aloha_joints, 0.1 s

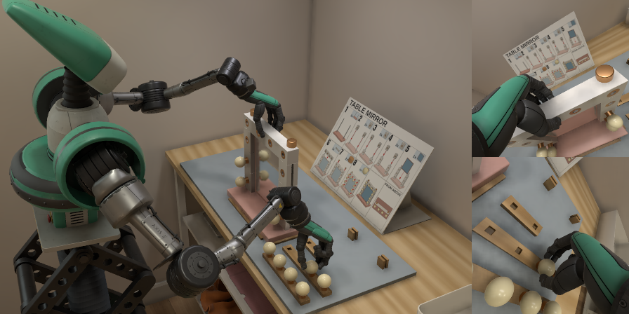R joints 34 45 -33 97 27 -82 25, 526 -323 59, -20 -27 -94, 98 -5 -19, 28, tips 15 23 124, 24 66 125, 6 66 125, -10 40 65, -21 39 59. L joints 76 21 -55 96 44 -91 61, 565 -1 300, 0 -19 -98, -100 -1 1, 30, tips 15 -24 125, 21 -69 125, 4 -70 125, -13 -70 122, -28 -70 109. Torso joints 265. Base. Camera -106 -1275 1026, 35 80 -49, 91 -41 -2
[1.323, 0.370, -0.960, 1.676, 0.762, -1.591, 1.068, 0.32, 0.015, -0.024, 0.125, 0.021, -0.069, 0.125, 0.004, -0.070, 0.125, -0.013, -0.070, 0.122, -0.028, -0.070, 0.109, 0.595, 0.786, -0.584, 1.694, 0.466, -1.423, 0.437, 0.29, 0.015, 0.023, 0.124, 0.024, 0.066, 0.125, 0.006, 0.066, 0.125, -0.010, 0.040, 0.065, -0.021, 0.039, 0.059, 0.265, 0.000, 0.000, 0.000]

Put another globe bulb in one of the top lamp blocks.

[1.323, 0.370, -0.961, 1.675, 0.758, -1.590, 1.070, 0.16, 0.016, -0.051, 0.116, 0.020, -0.055, 0.121, 0.005, -0.063, 0.123, -0.013, -0.066, 0.121, -0.028, -0.068, 0.109, 0.595, 0.785, -0.584, 1.693, 0.466, -1.423, 0.436, 0.12, 0.017, 0.046, 0.117, 0.023, 0.056, 0.123, 0.006, 0.057, 0.122, -0.010, 0.040, 0.062, -0.021, 0.039, 0.056, 0.265, 0.000, 0.000, 0.000]
